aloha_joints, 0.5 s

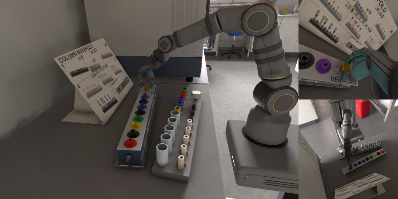R joints -12 14 -32 102 10 30 -4, 531 -131 91, -2 0 -100, 94 -34 -1, 36, tips 12 15 105, 20 63 106, 5 64 106. Torso joints 458. Base. Camera 333 674 431, 20 -87 -44, -98 -21 -4
[-0.213, 0.243, -0.558, 1.784, 0.180, 0.523, -0.070, 0.45, 0.012, 0.015, 0.105, 0.020, 0.063, 0.106, 0.005, 0.064, 0.106, 0.458, 0.000, 0.000, 0.000]

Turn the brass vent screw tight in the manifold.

[0.358, 0.481, -0.163, 1.408, 0.755, 1.142, -1.519, 0.45, 0.012, 0.015, 0.105, 0.020, 0.064, 0.106, 0.005, 0.064, 0.106, 0.458, 0.000, 0.000, 0.000]
